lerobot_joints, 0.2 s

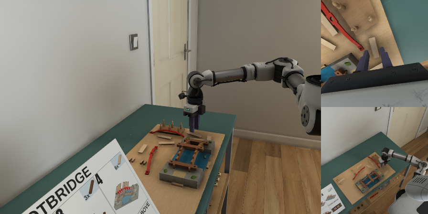R joints 80 99 -94 106 -82 84 41, 677 -220 49, 0 0 -100, -27 -96 0, 30. Torso joints 570. Base. Camera 416 765 529, 37 -86 -35, -92 -39 -3
{"j1.pos": 79.7, "j2.pos": 99.1, "j3.pos": -93.6, "j4.pos": 106.0, "j5.pos": -82.3, "j6.pos": 83.9, "j7.pos": 41.4, "grip.pos": 28, "t1.pos": 570.0, "forward.pos": 0.0, "left.pos": 0.0, "turn_left.pos": 0.0}

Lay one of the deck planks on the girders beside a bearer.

{"j1.pos": 79.7, "j2.pos": 98.9, "j3.pos": -93.8, "j4.pos": 106.0, "j5.pos": -82.4, "j6.pos": 83.8, "j7.pos": 41.5, "grip.pos": 28, "t1.pos": 570.0, "forward.pos": 0.0, "left.pos": 0.0, "turn_left.pos": 0.0}
